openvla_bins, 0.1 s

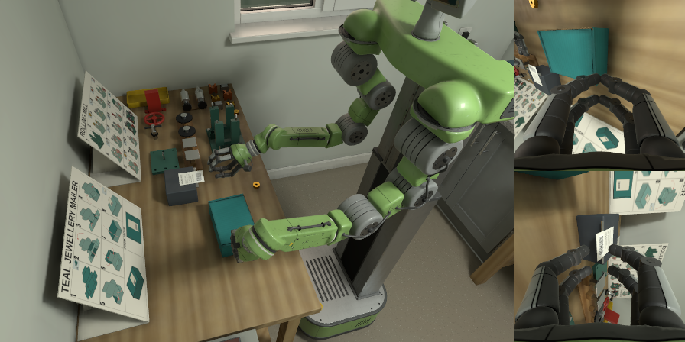R -158 -7 1284, -87 45 18, -43 -54 -73, 27, tips 18 -21 146, 18 21 147, -18 21 146, -18 -21 146. L -49 220 1023, -26 26 93, 21 96 -21, 0, tips 18 8 146, 18 -5 146, -18 -7 146, -18 6 146. Base. Camera 1893, 4 -69 -72

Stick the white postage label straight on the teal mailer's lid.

125 131 130 128 128 128 55 128 128 128 128 128 128 128 128 128 128 128 128 128 128 128 128 128 128 0 128 128 128 128 128 128 128 128 128 128 128 128 128 128 128
